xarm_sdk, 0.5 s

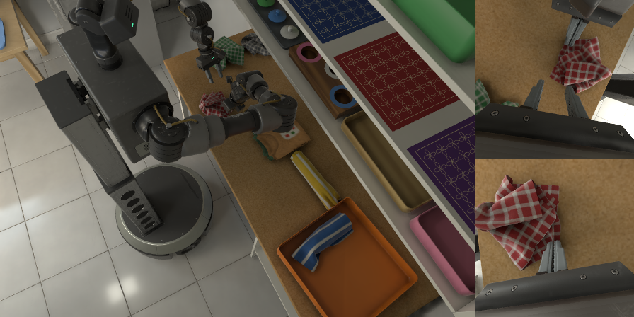R 450 -24 856, -2 31 -95, 100 7 0, 2. L 459 107 927, 3 -37 -93, -100 -9 0, 42. Base. Camera -63 -752 2175, 27 35 -90, 82 -57 2
right.set_servo_cartesian([449.8, -23.9, 855.8, 180.0, -18.1, 93.8])
right.set_gripper_position(15)
left.set_servo_cartesian([458.6, 107.1, 927.5, -180.0, -22.1, -84.9])
left.set_gripper_position(325)
base.move(0.0, 0.0, 0.0)

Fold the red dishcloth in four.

right.set_servo_cartesian([453.5, -38.7, 890.8, 175.7, -17.9, 93.7])
right.set_gripper_position(0)
left.set_servo_cartesian([458.9, 107.1, 927.4, -180.0, -22.1, -84.9])
